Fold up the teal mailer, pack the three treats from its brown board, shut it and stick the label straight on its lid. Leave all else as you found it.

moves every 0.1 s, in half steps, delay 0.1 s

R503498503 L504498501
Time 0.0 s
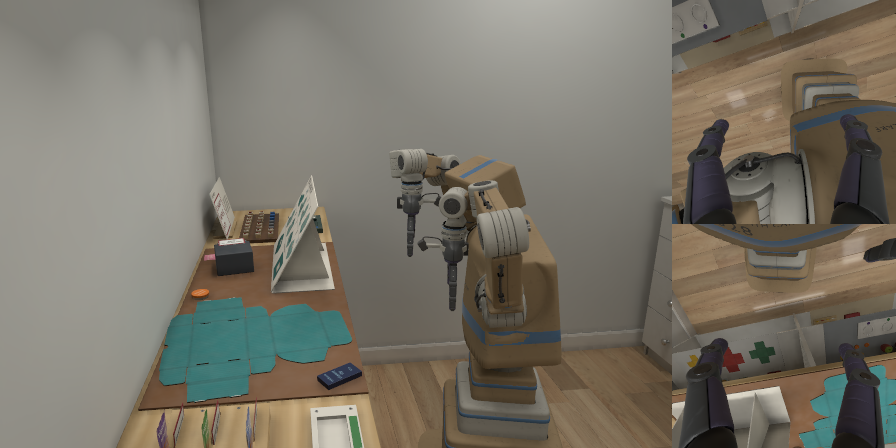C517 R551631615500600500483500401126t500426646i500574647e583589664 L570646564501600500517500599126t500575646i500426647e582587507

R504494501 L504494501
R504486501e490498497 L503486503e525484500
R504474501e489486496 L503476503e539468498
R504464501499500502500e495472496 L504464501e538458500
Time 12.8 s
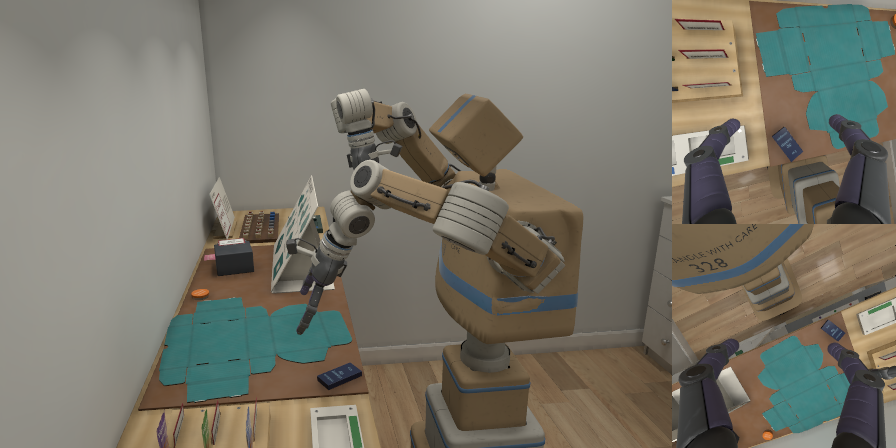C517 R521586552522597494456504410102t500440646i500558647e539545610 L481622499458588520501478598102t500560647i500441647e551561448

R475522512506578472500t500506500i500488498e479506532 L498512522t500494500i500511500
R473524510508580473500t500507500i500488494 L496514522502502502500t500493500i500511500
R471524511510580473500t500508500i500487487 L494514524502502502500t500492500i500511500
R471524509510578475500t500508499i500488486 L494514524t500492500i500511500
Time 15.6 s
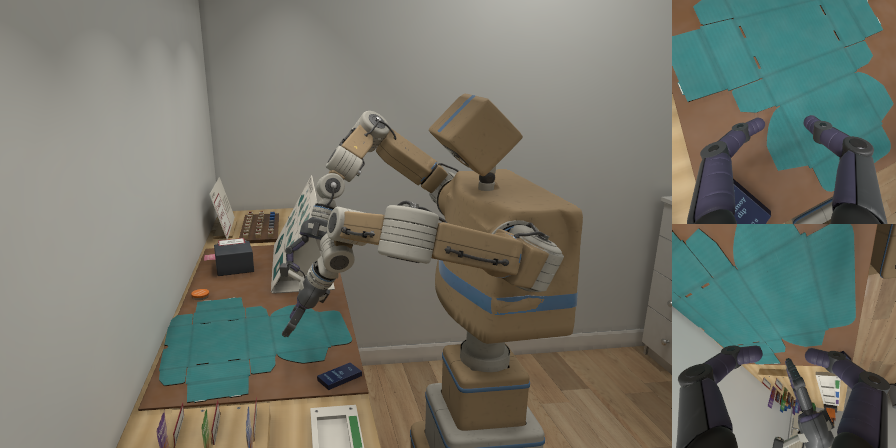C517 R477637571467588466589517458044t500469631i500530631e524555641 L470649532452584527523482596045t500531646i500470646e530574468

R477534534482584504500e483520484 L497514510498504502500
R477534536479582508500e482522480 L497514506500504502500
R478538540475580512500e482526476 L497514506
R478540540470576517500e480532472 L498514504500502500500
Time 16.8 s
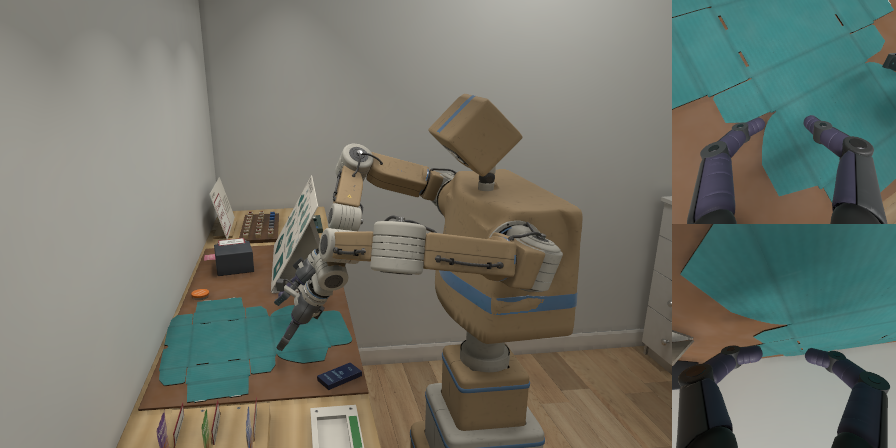C517 R454662587427568497491487401044t500469631i500530631e512579629 L467660535453583529529484594045t500531646i500470646e527581471

R474512494e494524497 L500506500
Re496512500
hold
hold
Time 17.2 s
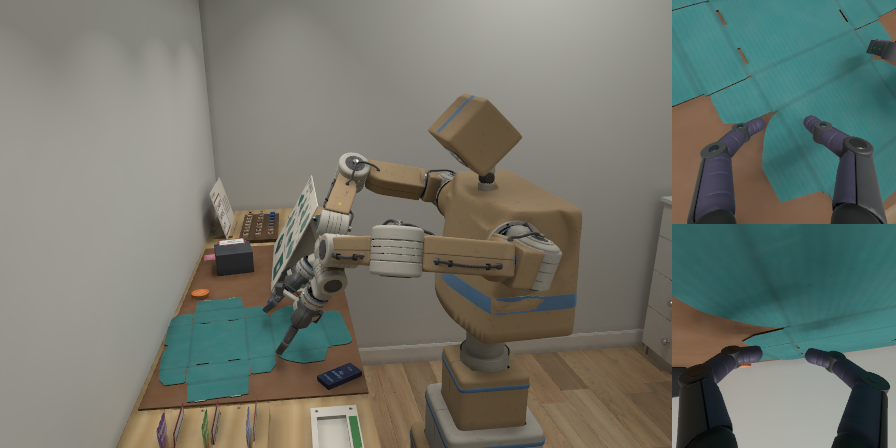C517 R448664586427568497491487401044t500469631i500530631e511581629 L467662535453583529529484594045t500531646i500470646e526582471

hold
hold
R504496500 L502496500
R506496501 L500496498
hold
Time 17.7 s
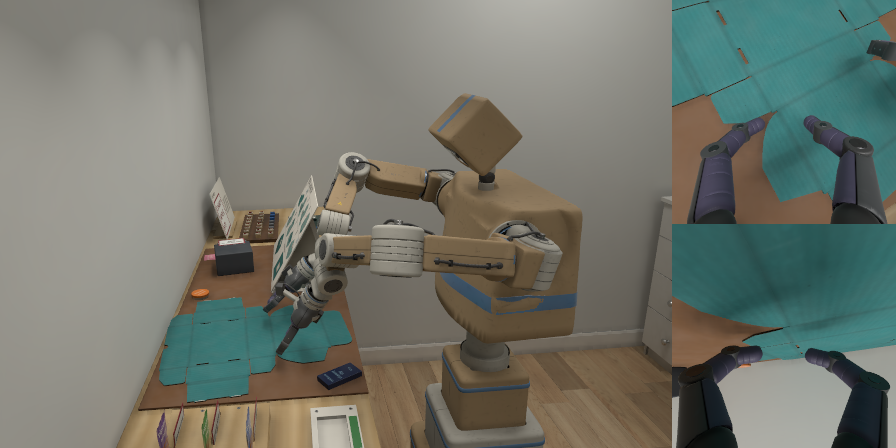C517 R449664586427568497492487401044t500469631i500530631e511581629 L467661535453583529529484594045t500531646i500470646e526582471

hold
hold
R502498502 L504498500
R502502500 L504502500
R504504500 L504506500
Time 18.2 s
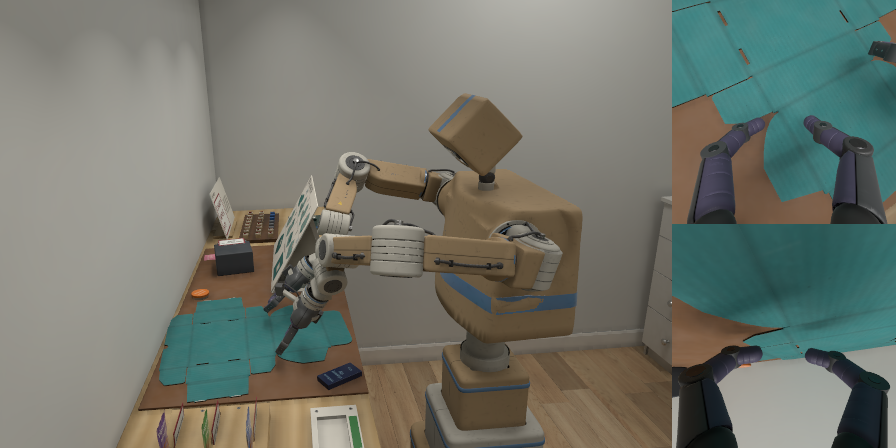C517 R449665586427568497492487401044t500469631i500530631e511582629 L466662535453583529529484594045t500531646i500470646e526582471

R504506500 L504506500
R504506500 L504506500
R502506500 L504506500
R502506500e495520506 L502506500
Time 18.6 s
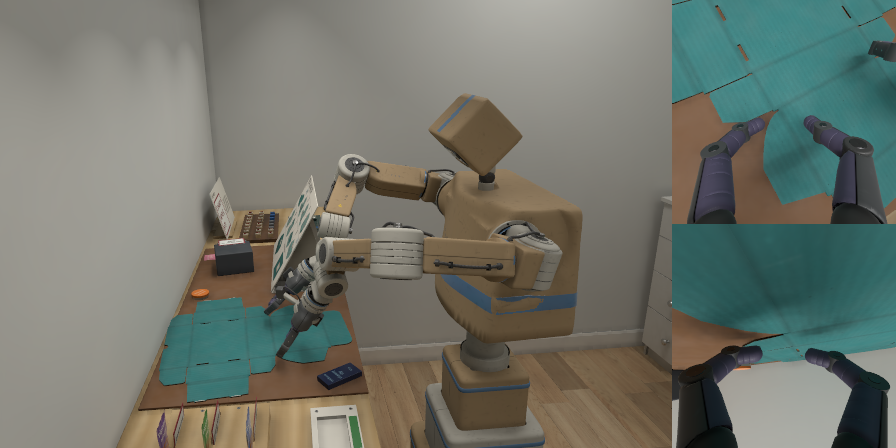C517 R449666586427568497492487401044t500469631i500530631e511583629 L467663534452583529529484594045t500531646i500470646e526583470

R504506500e495522508 L502506500
R502504502e498516504 L502504500e495502508
R502504502e498510500 L504504500
R502504500e500508500 L504504500
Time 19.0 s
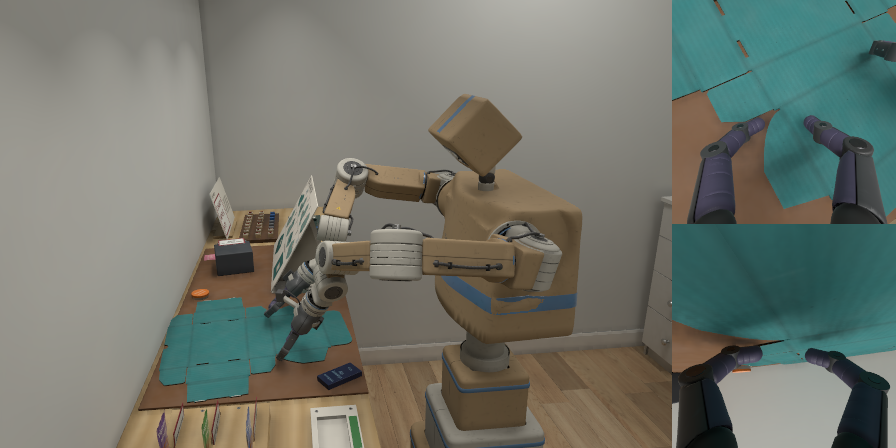C517 R449668586427568497492487401044t500469631i500530631e510586630 L467665534452583529529484594045t500531646i500470646e526584471

R504506500e498510498 L502506500
R504504500e498510500 L502504500
R502494500e500502500 L502496500
hold
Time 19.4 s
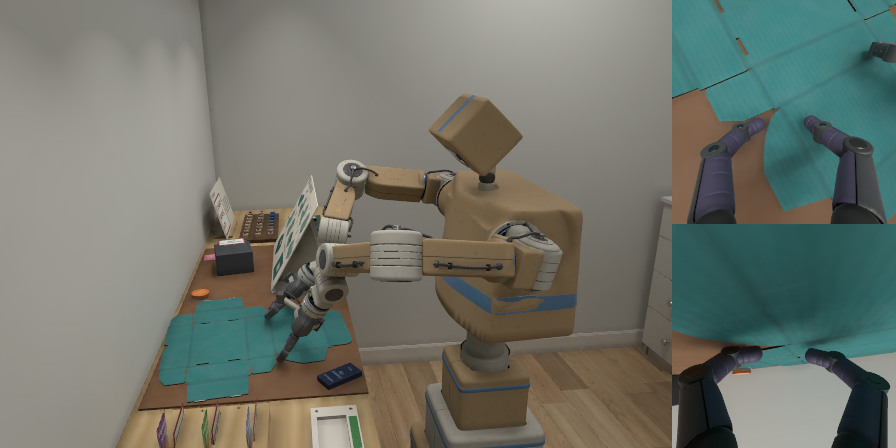C517 R449669585427568497492487401044t500469630i500530631e510587630 L467666534452583529529484594045t500531646i500470646e526584471

hold
hold
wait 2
R514500503 L514500503
R524502504500498498500 L526500506498498500500
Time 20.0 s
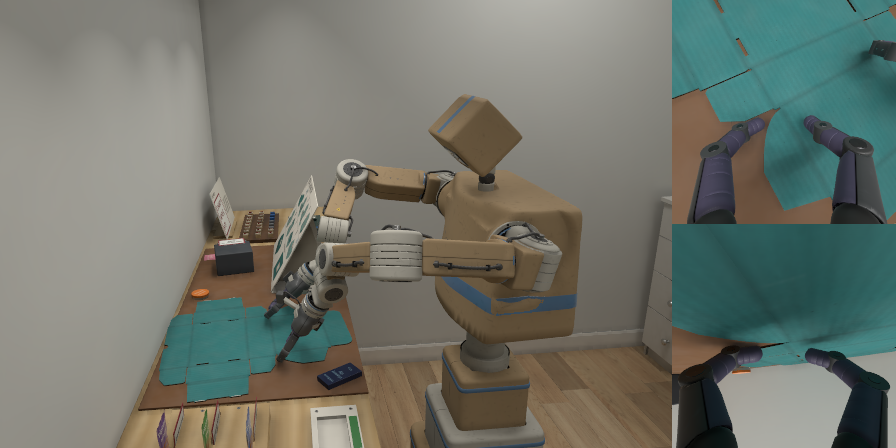C517 R449669585427568497492487401044t500469630i500530631e510586630 L467666534452583529529484594045t500531646i500470646e526584471

R528502502500496498500 L534500505
R530498501500496496500 L538500503
R540498500499494494500 L546500502
R548498500499492494500 L554500503
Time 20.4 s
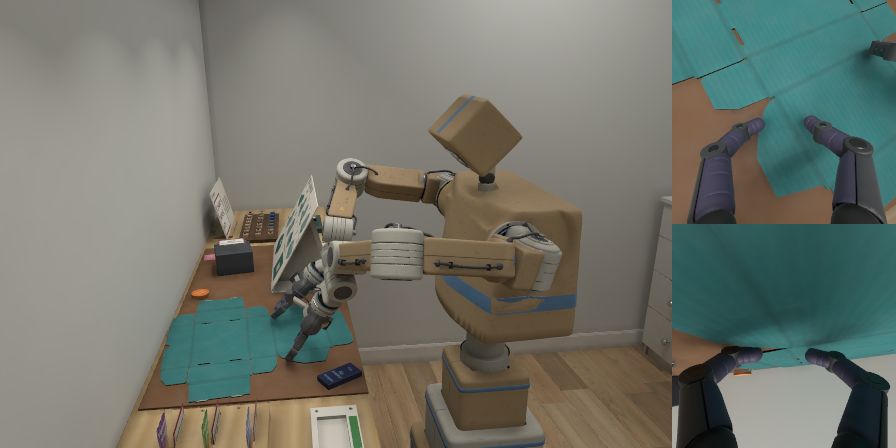C517 R454669586428569495494487401044t500469630i500530631e510586632 L473666535452583528528485595045t500531646i500469646e526583470

R550498502499490494500 L560500503
R550498502499490494500t500500499e501488508 L560500501
R552498503501492494500e503486506 L558500501
R552498501501492494500 L556500503
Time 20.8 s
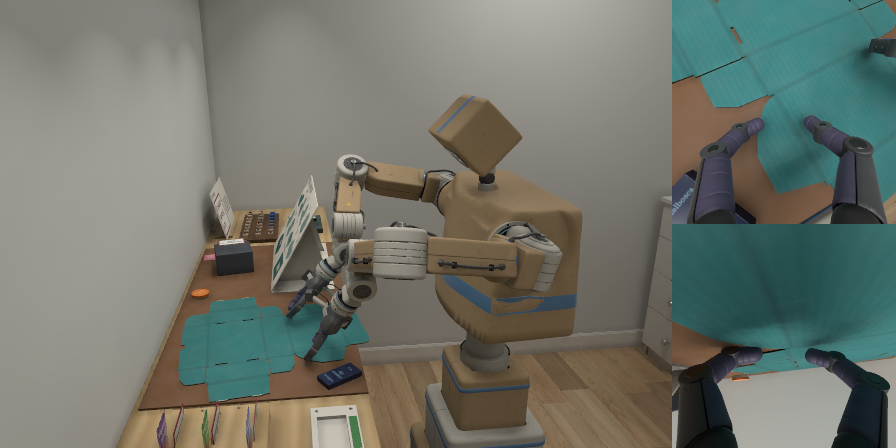C517 R466670586432573489501486401044t500469630i500530631e511583635 L485666535452583528528485595046t500531646i500469646e528582468

R550498500499492494500 L552500503
R548498500499492494500 L546500504i500501501
R540498502501492494500 L540500504
R534498501500494496500 L536500503
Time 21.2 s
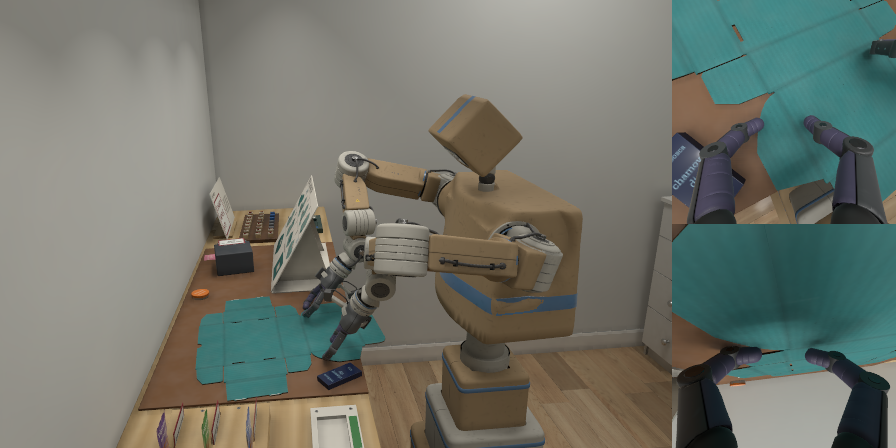C517 R476670586436576485507486401045t500469630i500530631e511581637 L495666535452583528528485595047t500531646i500468647e528580469

R532498501498496496500t500500501 L524502502i500503500
R528498500498496496500
R518498500
L504502502502500498500
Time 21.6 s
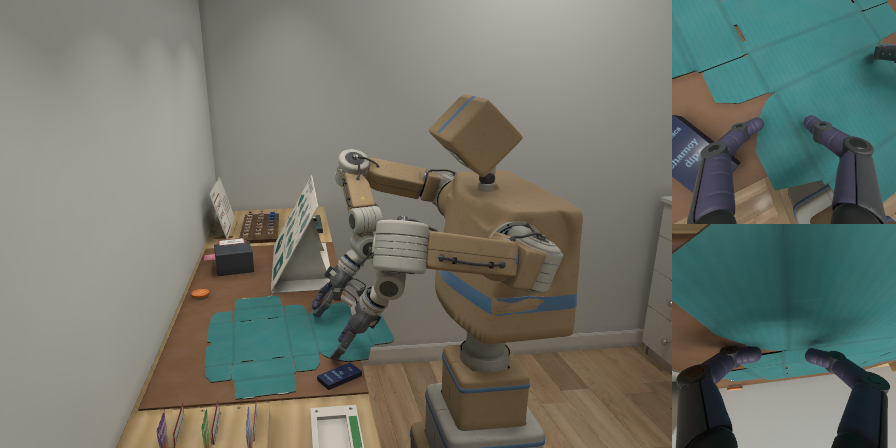C517 R481669586439577482510485402046t500468630i500530631e512581638 L498666535452583527528485595046t500531646i500468647e527580469

hold
Rt500502500
R504500498t500502499 L504498502t500506500i500497500
L504478500t500511500i500490500
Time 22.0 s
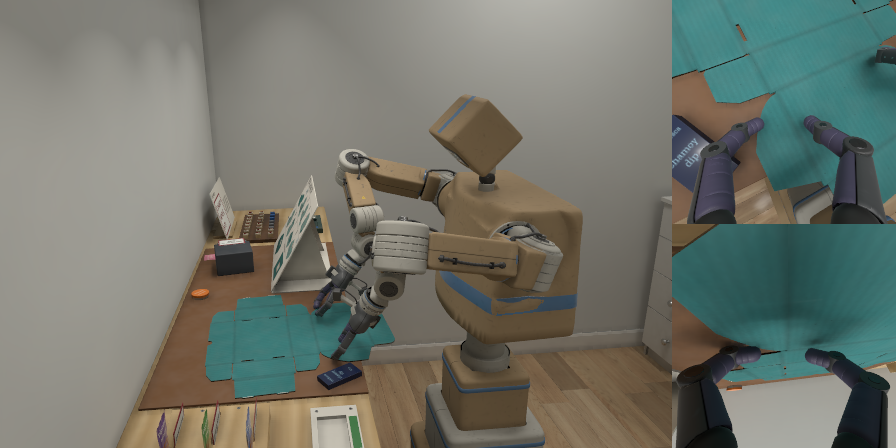C517 R482669586439577482510485402046t500468631i500530631e512581638 L498666535452583528528485595046t500532646i500469647e528580469

Rt500502499 L503456494500496498500t500509500i500489499e514460497
L504454482496482500500
R504498498500500500500 L507466470494468501500i500497500
R502498500 L507480464492460503500
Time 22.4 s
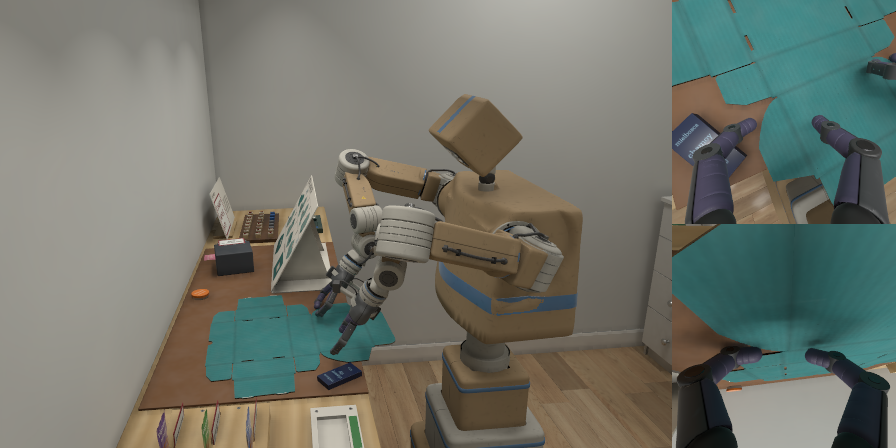C517 R482670586439577482510485402044t500469630i500530631e512581638 L499660533451584524523485596066t500541646i500459646e530572470

L508490461490458503500
Rt500501501 L509494461490456503500
L509492461490456505500e507462579
Rt500500501 L509492461488456505500e517456586
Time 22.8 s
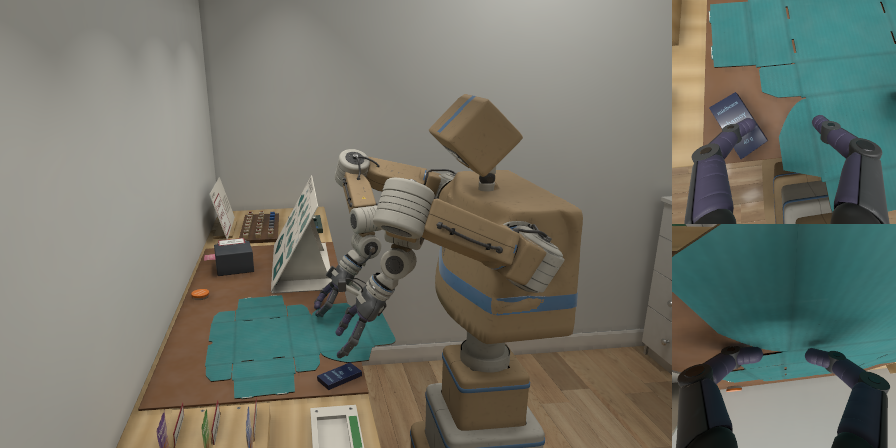C517 R482670586439578483510486402044t500470630i500530631e512580638 L500657523445583500489492599067t500542646i500458647e531562487

L509494461490456503500e521462580
Rt500499501 L509494461490454503500e514478564
L507494464490460503500e504496545
L506496478494476501500e500502522
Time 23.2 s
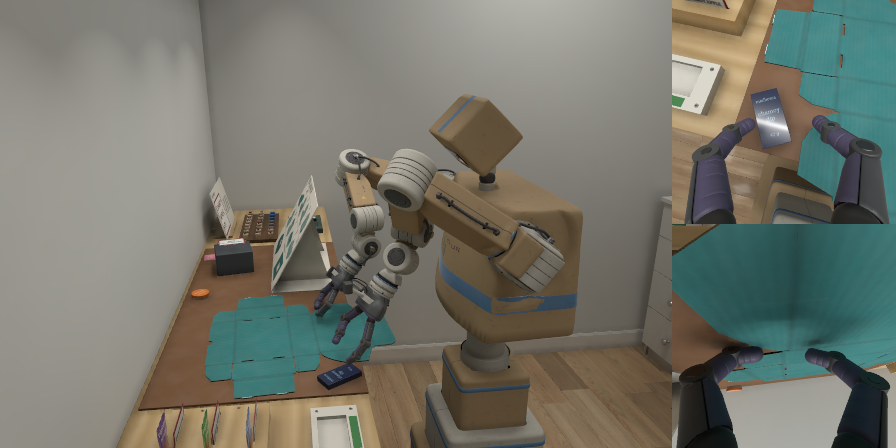C517 R482670586439577482510485402043t500470630i500530631e512581638 L501656514446581475457499590067t500542646i500458647e534557501

hold
Rt500498501 L502498498500498500500
hold
hold
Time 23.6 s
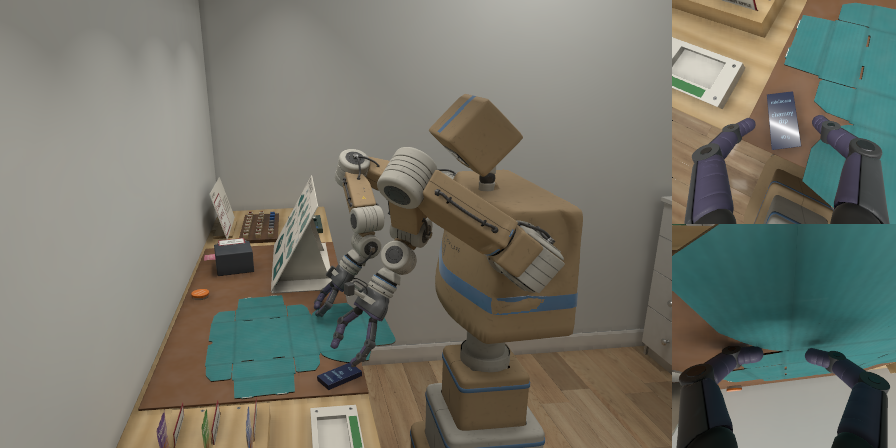C517 R482670586439577483510486402044t500470630i500530631e512580638 L502656512448580470451500587067t500542646i500458647e534557502

Rt500498502
L498510498
L493532493
L491542493
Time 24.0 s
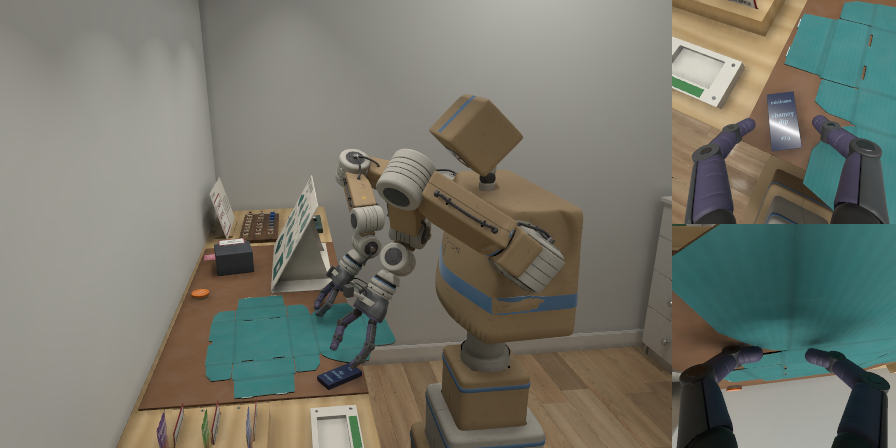C517 R482669586439577483510486402044t500470631i500530631e512580638 L501658511448580470451500587067t500542646i500458647e534558502

L492536495
L496526498
Rt500497501 L498522498
L500516498
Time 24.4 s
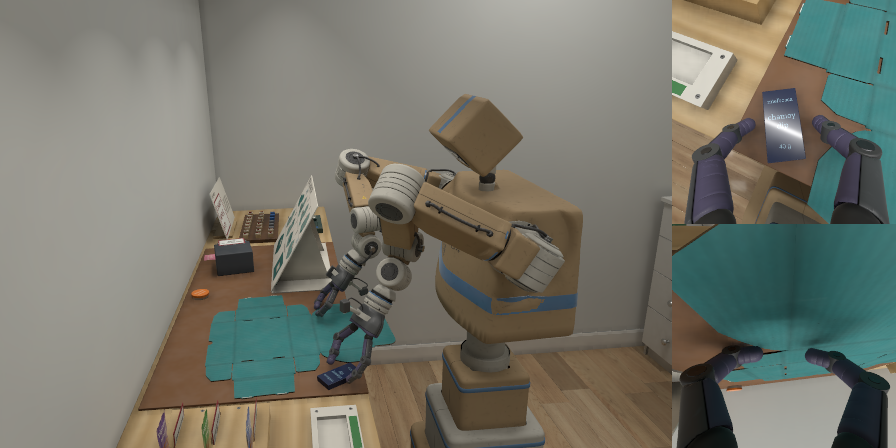C517 R482669586439578483510486402044t500469631i500530631e512580637 L499666510448580470451500587067t500542646i500458647e529566503

hold
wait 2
L502498500t500495500i500505500
hold
Lt500495500i500505500
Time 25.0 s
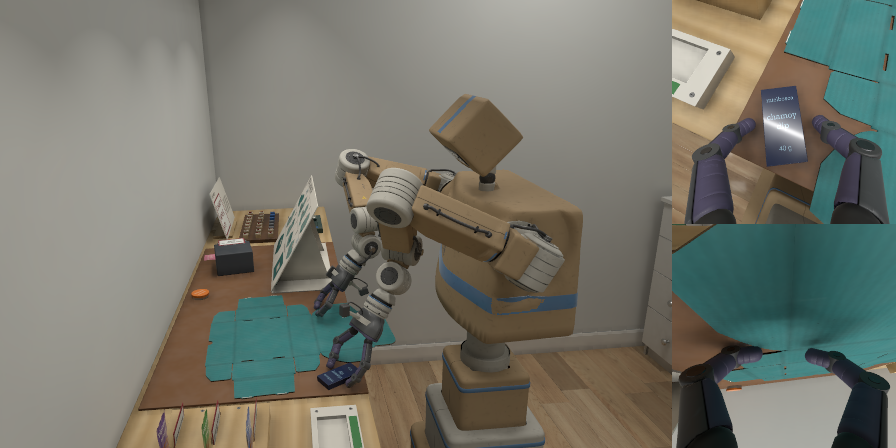C517 R482669586439577483510486402044t500469631i500530631e512580637 L499667510448580470451500587062t500539646i500460647e528567503

Lt500495500i500505500
Lt500495500i500505500
Lt500495500i500505500
Lt500494500i500505500
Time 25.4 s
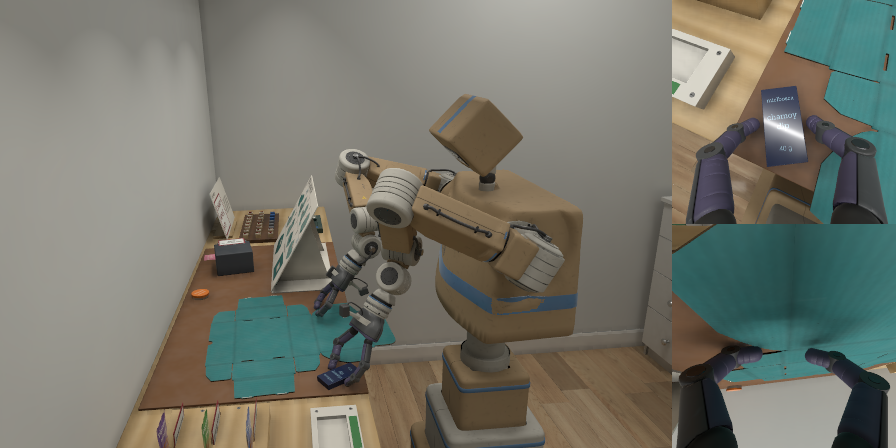C517 R482669586439577483510486402044t500469631i500530631e512580637 L499667510448580470451500587053t500534646i500464647e528567503

Lt500494500i500505500
Lt500494500i500506500
Lt500494500i500506500
Lt500497499i500504499
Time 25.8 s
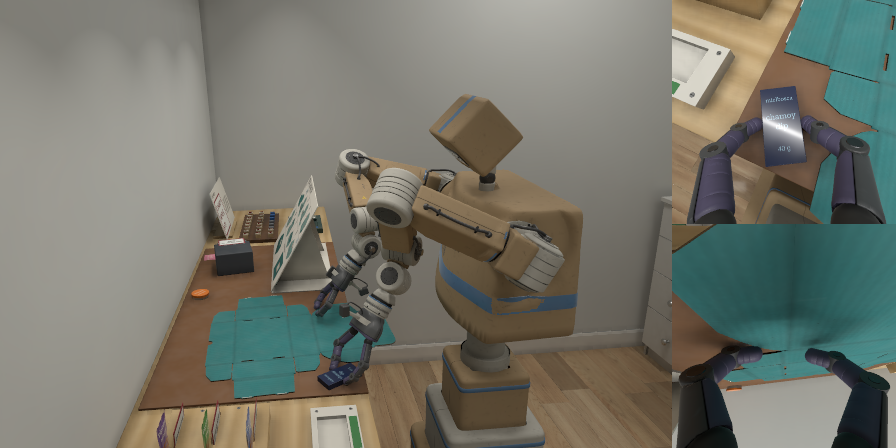C517 R482669586439577483510486402044t500469631i500530631e512580637 L499667510448580470451500587043t500527647i500468647e528567503

Lt500494498i500510498
Lt500491497i500515496
Lt500495499i500510498
Lt500496499i500508498
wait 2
